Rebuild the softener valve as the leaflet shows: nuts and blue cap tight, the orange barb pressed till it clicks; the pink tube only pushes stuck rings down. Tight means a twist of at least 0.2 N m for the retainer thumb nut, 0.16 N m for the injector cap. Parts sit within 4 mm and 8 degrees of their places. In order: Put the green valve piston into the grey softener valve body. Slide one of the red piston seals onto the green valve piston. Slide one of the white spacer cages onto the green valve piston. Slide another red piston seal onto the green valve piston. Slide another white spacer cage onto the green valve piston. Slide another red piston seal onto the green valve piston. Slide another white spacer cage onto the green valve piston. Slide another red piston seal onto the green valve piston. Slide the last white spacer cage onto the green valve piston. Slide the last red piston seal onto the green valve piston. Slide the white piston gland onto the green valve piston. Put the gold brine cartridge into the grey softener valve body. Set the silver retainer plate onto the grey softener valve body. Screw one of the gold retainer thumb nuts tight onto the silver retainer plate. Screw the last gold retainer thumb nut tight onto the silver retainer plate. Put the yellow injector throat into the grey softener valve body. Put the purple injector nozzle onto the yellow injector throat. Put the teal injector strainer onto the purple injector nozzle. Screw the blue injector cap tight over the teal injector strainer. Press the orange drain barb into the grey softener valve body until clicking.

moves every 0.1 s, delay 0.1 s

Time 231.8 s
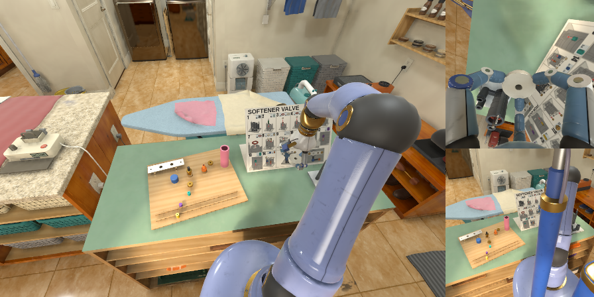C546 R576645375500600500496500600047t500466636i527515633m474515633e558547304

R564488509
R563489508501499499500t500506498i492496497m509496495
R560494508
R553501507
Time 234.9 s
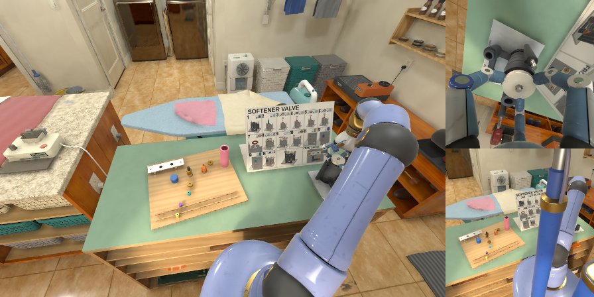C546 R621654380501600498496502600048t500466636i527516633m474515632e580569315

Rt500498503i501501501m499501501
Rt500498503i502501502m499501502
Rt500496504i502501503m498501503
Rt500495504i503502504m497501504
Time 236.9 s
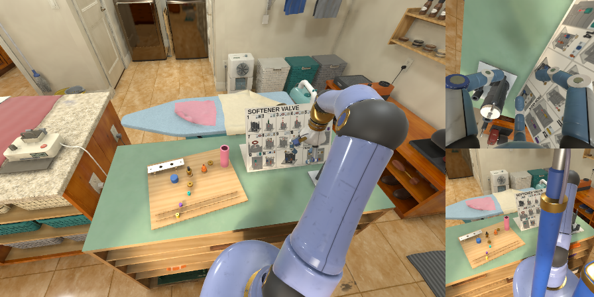C546 R578647382501600499496501600058t500463639i532519639m468518639e559552310

R436502502
R436502502
R435503502e480496502
R436503502
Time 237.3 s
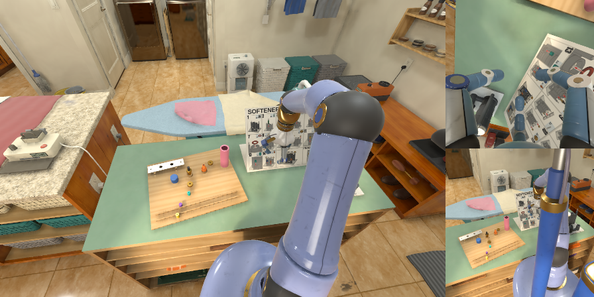C546 R553648383501600499496501600058t500463639i532519639m468518639e551550311

R437502502501499501500
R436502502
R436503502
R436503502
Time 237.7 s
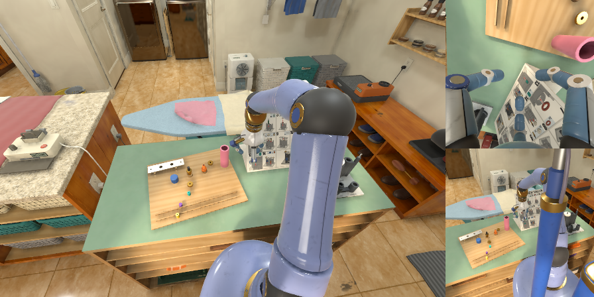C546 R525650383500600499495501600058t500463639i532519639m468518639e541549313

R436503502
R436503502
R436504502
R436505503501499500500
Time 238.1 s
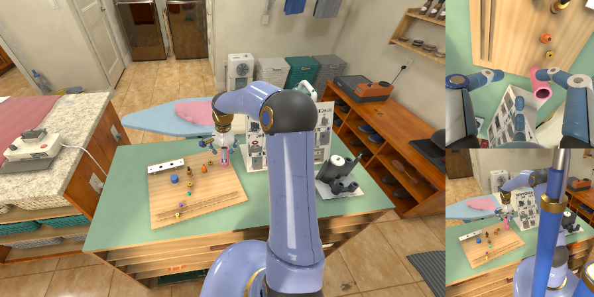C546 R498651384500600499495501600058t500463639i532519639m468518639e529553317

R436507502
R439512502
R447518502501500501500
R460524501e479522512
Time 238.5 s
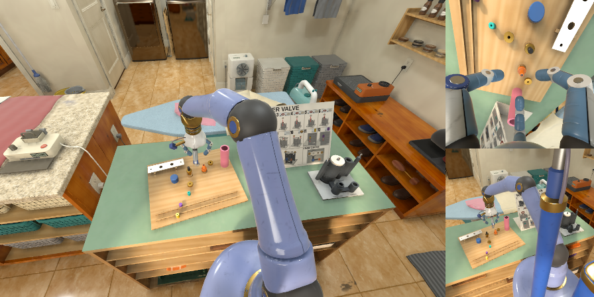C546 R471655385501600499494501600058t500463639i532519639m468518639e515561323

R476528500
R490522501
R498510501
R500502500
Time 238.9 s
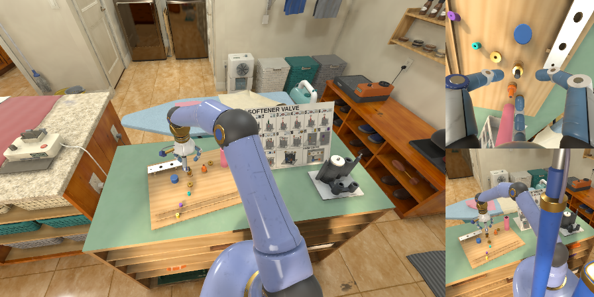C546 R462665385501600500494500600058t500463639i532519639m468518639e508570327

hold
hold
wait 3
R501499500
hold
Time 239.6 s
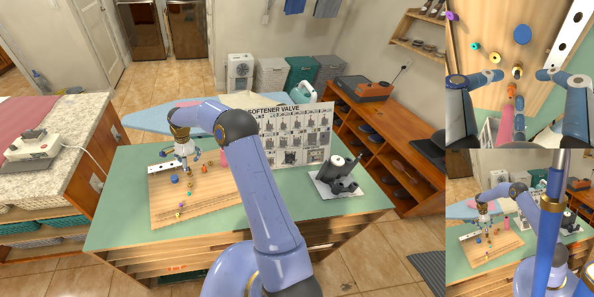C546 R462665385500600500494500600058t500463639i532519639m468518639e508570327

hold
hold
R501509497t500504496i495497494m504497494
R502517495t500511494i490494494m509495494
R501518496t500511494i490494495m510494495
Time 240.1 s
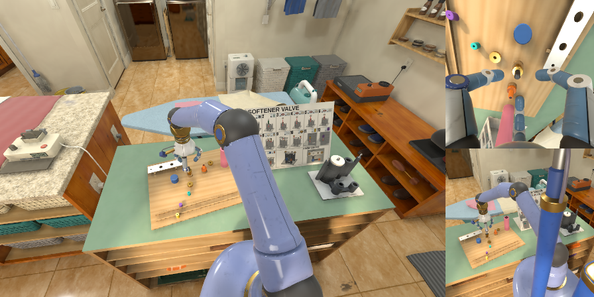C546 R462668385500600500494500600053t500465637i530517636m471517636e508570328

R500515499t500508497i491495498m509495498
R500511500m505497499
R500508500t500502500i496497500m505498500
Rt500503500
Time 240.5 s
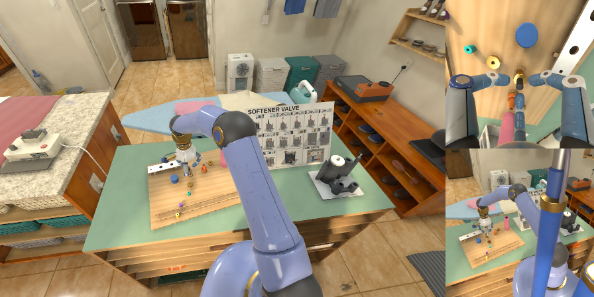C546 R462673384500600500494500600033t500474633i520512633m480512633e507572329

Rt500504500i498499500m502499500
Rt500504499i498499499m501499499
Rt500506497i494497496m505497496
Rt500504500i497499500m502498500
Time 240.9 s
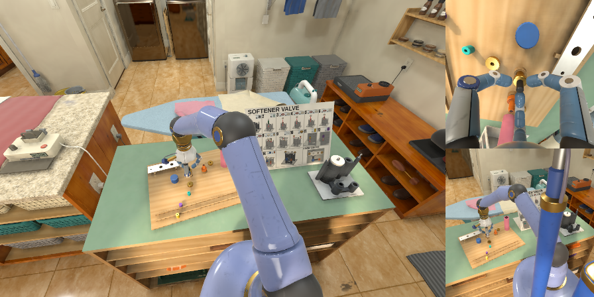C546 R462674384500600500494500600025t500479632i518510633m482510632e507572329

Rt500503501i496498501m503498501
Rt500502502m502499502
Rt500504501i496498501m503498501
Rt500504500i495497500m504498500
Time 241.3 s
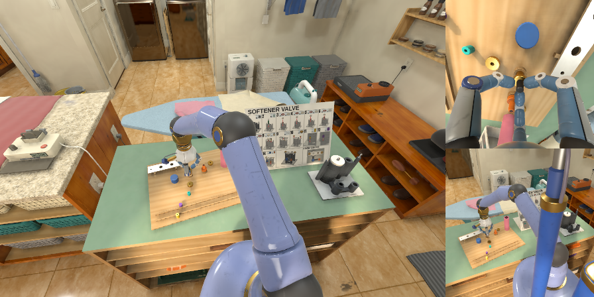C546 R462674384500600500494500600017t500483633i513508633m486508633e507572329

Rt500505500m504498500
Rt500505500i495497500m505498500
Rt500500499i500499499m504497500
Rt500502498i496497497m503498498
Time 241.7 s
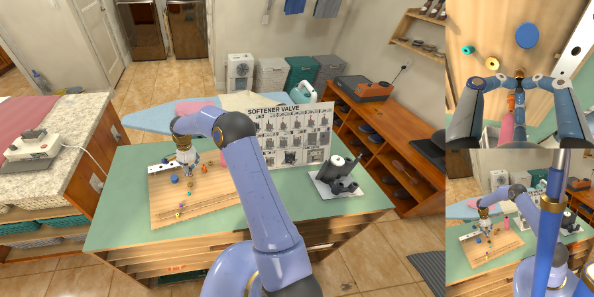C546 R462674384500600500494500600009t500487634i510506634m490506634e507572329

Rt500504496i493496494m505497495
Ri492496494m505497495
R500494500i494497496m504498497
R501488500t500503498
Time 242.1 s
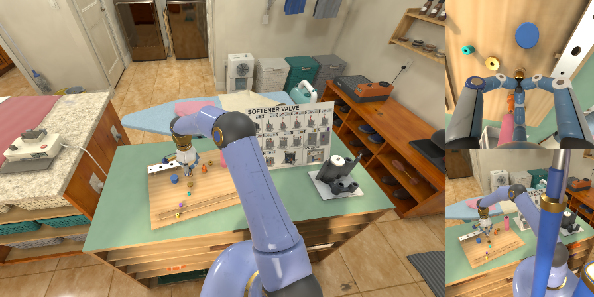C546 R462674384500600500494500600008t500487632i509506633m490506632e507572329

R507482500
R516479499m504498497
R531479499t500504498i494496496
R546481499t500505497m505497496
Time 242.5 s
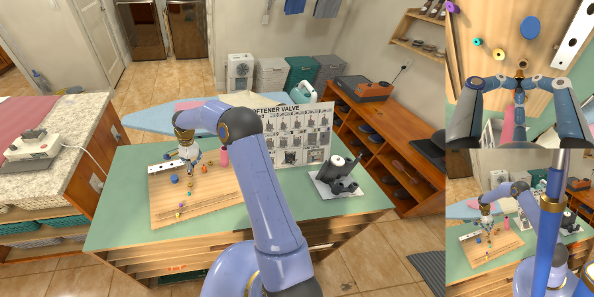C546 R467667384500600500494500600008t500487632i509506633m490506632e510568327

R557482499i493495495m506496496
R561484499
R563485499499499500500
R562485499m506497496
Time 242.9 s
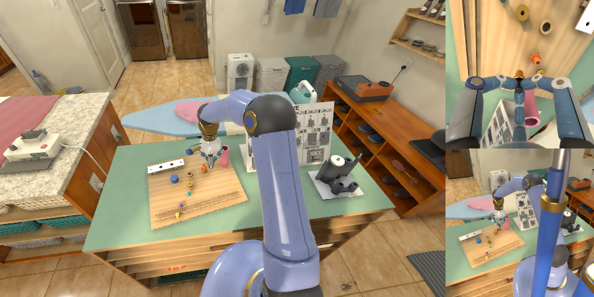C546 R495659384499600501494499600007t500487632i509505633m490505632e526556320

R562484499499499499500e532487487
R562484499500499499500
R562485500500499499500
R562485499499498500500
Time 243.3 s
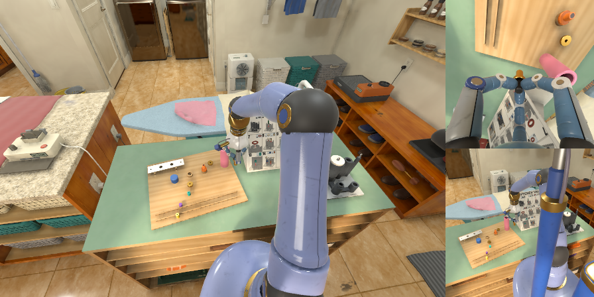C546 R518653383500600501492499600007t500487632i509505633m490506632e537551315

R562485500
R563485500500499499500
R561485499500499499500
R562485499500498499500
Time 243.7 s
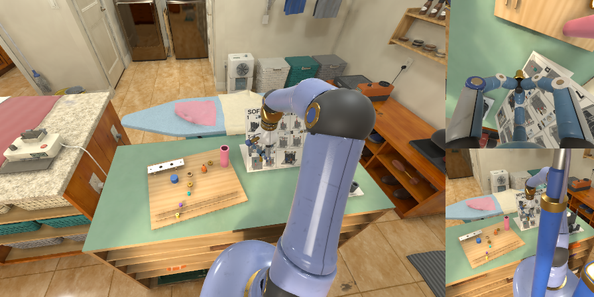C546 R548646383500600501490499599007t500487632i509505633m490506632e549548309

R562485500
R561485499500499500500
R561485499500499500500
R562485500500499499500
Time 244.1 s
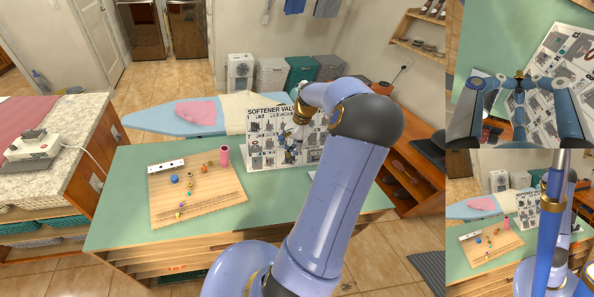C546 R575639383500600501487499599007t500487632i509505633m490506632e558550307

R563485500500499499500
R562486500
R562487499500499500500
R563489499e531523507
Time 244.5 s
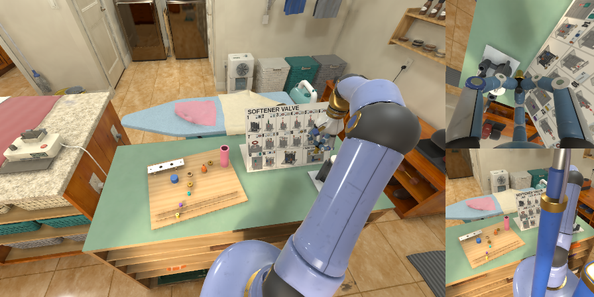C546 R602633382500600500486500599007t500487632i509505633m490506632e569556310

R562494500500499499500
R560499500
R549508500
R539515500
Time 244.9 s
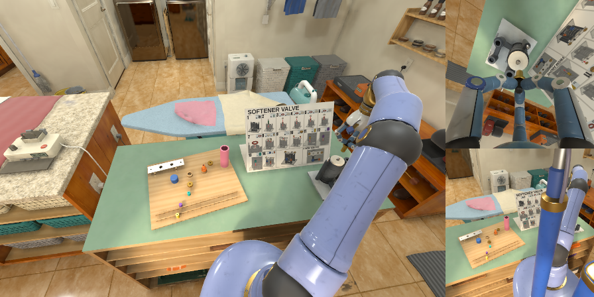C546 R625632382500600500485500599007t500487632i509505633m490506632e579566313

R525522500
R512525501
R504516501
R501505500
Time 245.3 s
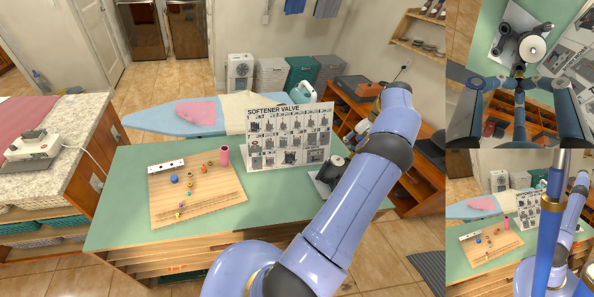C546 R634641382500600500485500599007t500487632i509505633m490506632e585577317

hold
hold
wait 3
R499499501
hold
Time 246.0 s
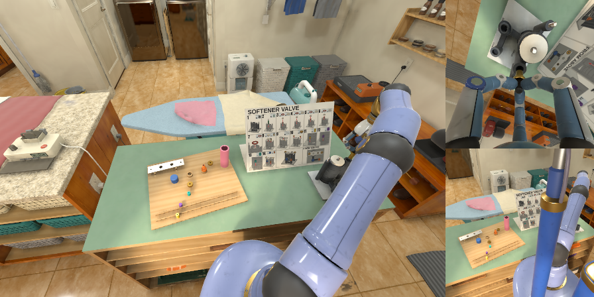C546 R634641382501600500485500599007t500487632i509505633m490506632e585577317

hold
hold
R498508498
R497517497500500499500
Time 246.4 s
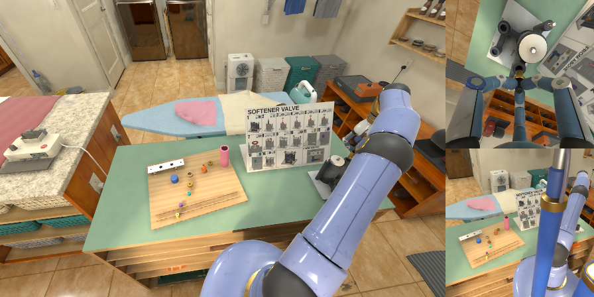C546 R634643382501600500485500599007t500487632i509505633m490506632e585577316

R498519498
R500517499
R500514500
R500510500
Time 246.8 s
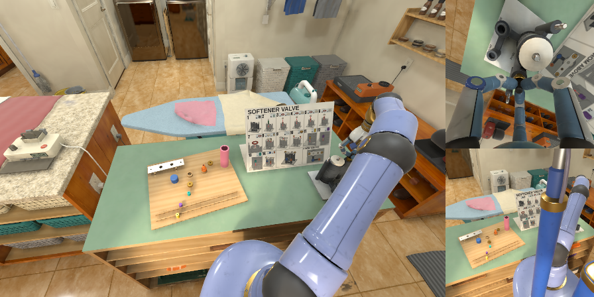C546 R634650382501600500485500599007t500487632i509505633m490506632e585577316

hold
R500501499
hold
hold
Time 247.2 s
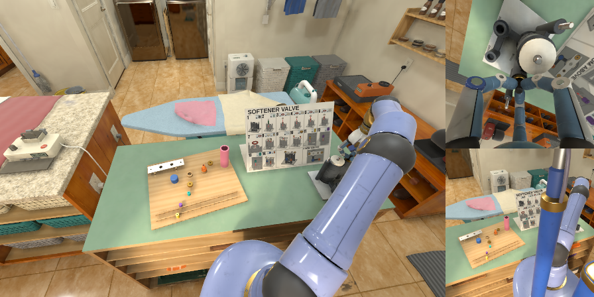C546 R634652381502600500485500599007t500487632i509505633m490506632e586577316

Rt500504498i495496497m504497497
Rt500501499i498499499m501499499
Rt500499500i501500500m499500500
Rt500498500i501501500m499501500
Rt500498500i502501500m499501500
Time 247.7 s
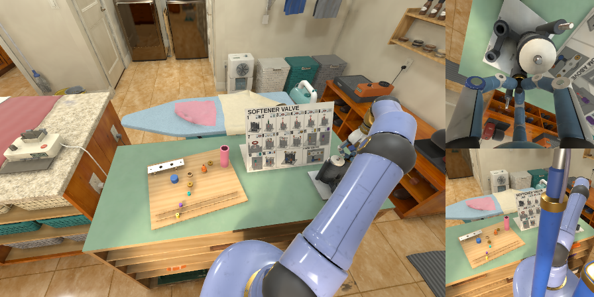C546 R634652381502600500485500599009t500486633i510506633m489506632e586577316

Rt500498500i502501500m498501500
Rt500495500i507503500m495503500
Rt500495500i507504500m493504500
Rm495503500
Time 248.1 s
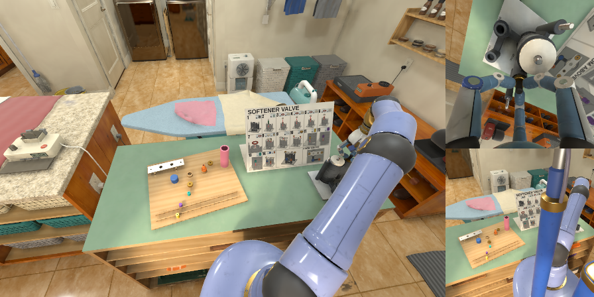C546 R634652381502600500485500599017t500482633i514508633m486508632e586577316

hold
R500498500
R500491500
R500483501
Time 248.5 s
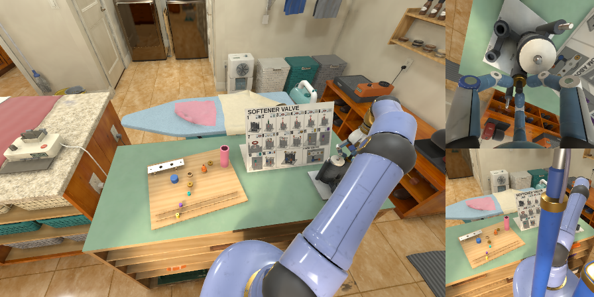C546 R634650381502600500485500599025t500480632i518511633m482510632e585576316

R500479501
R500479500
R500479500
R500480500
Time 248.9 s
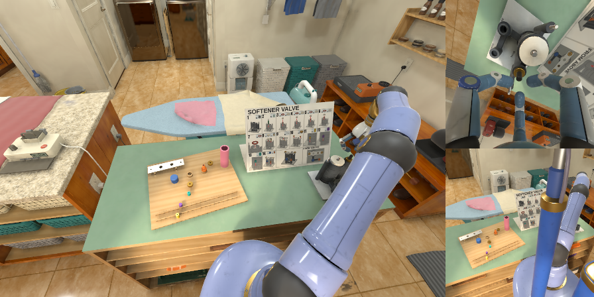C546 R634641382502600501485500599025t500480632i518511633m482510632e584575316

R500488500
R500495500
hold
hold
Rm500500501
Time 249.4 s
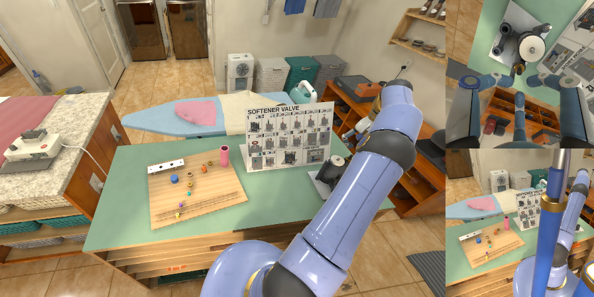C546 R634638382502600500485500599025t500480633i518511633m482510632e584575316

Rt500493506i506503505m494504506
Rt500477514i522513515m478513515
Rt500456516i538522516m462522516
Rt500449508i545526508m455526508
Rt500461501i533519500
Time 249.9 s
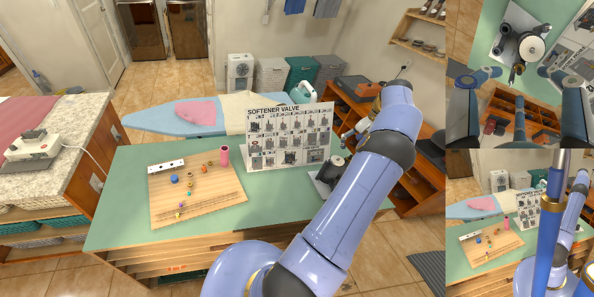C546 R634638382502600500485500599103t500440650i551530650m449530650e584575316

Rt500478497i520511497m480511497
hold
hold
B500501500
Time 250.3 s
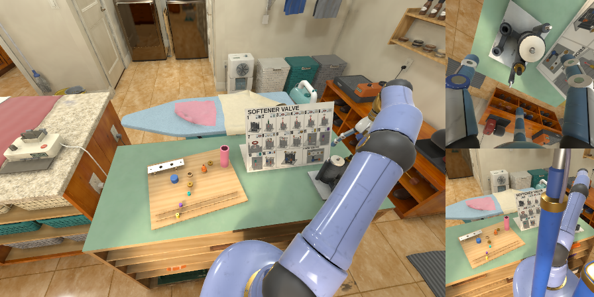C546 R634638382502600500485500599142t500418647i571541647m429541647e584575316

B500508500
B500521500
B500532500
B500535500
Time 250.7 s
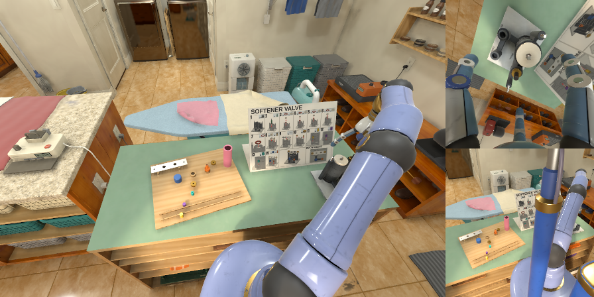C546 R634638382501600500485500599142t500418646i571541647m428541647e584575316

B500530500
B500518500
hold
hold
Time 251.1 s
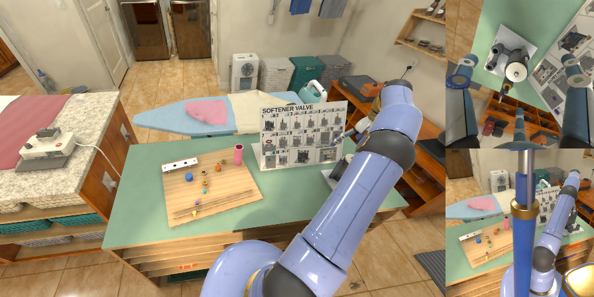C546 R634638382502600500485500599142t500418646i571541647m429541647e584575316

hold
hold
hold
hold
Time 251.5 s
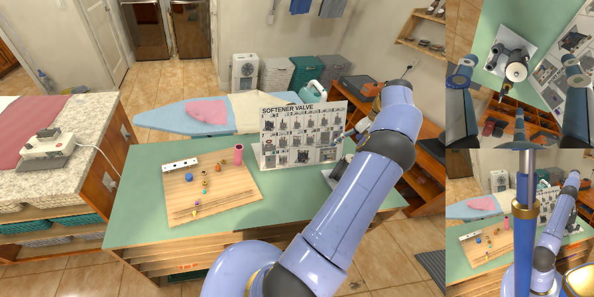C546 R634638382502600500485500599142t500418646i571541647m429541647e584575316

hold
R498499500t500501500i499500500m501500500
R492494500t500507500i494497500m506497500
R482489500t500512500i490494500m510494500
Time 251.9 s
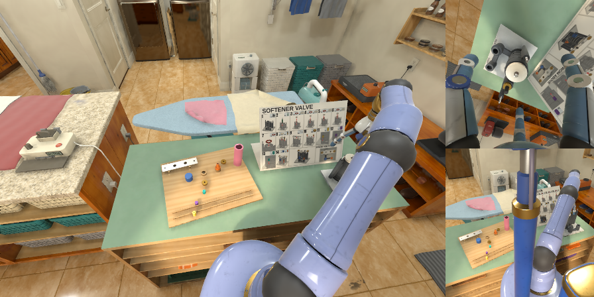C546 R632637382502600500485500599142t500420647i570540647m430540647e583573315

R465492500t500512500i491495499m509495499
R450498501t500509500i492495499m509495499
R441502501500499500500t500506500i491495499m509495499
R436505502t500505500i490494500m510494500
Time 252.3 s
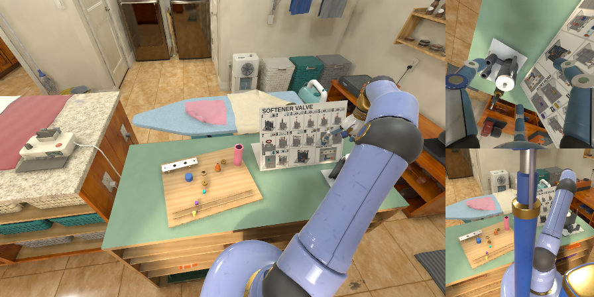C546 R613636382502600501484500599117t500433647i558533647m443533647e573560311

R434506501499499501500t500505500i489494500m511494500
R435506502499498501500t500506500i489494500m511494500
R435506503500498501500t500507500i489494500m511494500
R435506503500498501500t500508500i490494500m511494500
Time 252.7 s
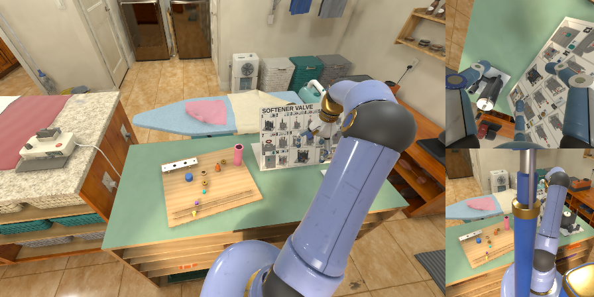C546 R588638383502600501482500598097t500439647i547527646m454527646e564553309

R436506503t500508500i491495500m505497500
R435506504500498501500t500509500i496497500m504497500
R436506505500498501500t500509500i497498500m503498500
R436506506500498501500t500509500e482500506
